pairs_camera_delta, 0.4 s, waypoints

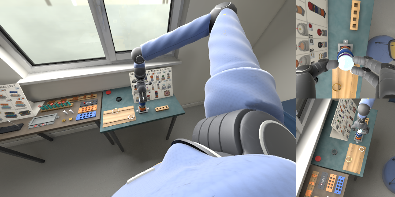R -51 0 827, 1 71 71, 25 68 -68, 34, tips 0 -30 159, 15 27 160, -15 27 160. Head -35 46. Camera 756, 0 -69 -72

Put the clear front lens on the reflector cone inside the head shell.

position x=+0 y=+4 z=+4 rotation rx=-0.1 ry=-0.3 rz=+0.0 grip=-15 thumb thumb_x=+0 thumb_y=+3 thumb_z=-1 index index_x=+0 index_y=-3 index_z=-1 middle middle_x=+0 middle_y=-3 middle_z=-1 | head pan=+0.1 tilt=+0.0
